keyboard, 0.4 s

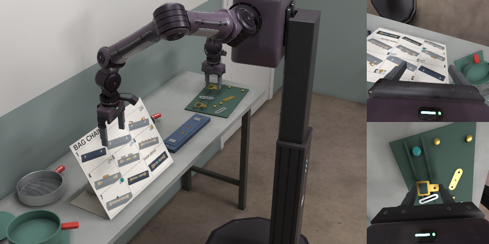R 129 1198 2441, 0 100 0, 84 0 -55, 57. L -258 971 1608, 0 100 0, -38 0 -93, 110. Base. Camera 1259, -1 50 87, 100 2 0

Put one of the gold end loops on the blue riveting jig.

R> a15 s51 e15 x10
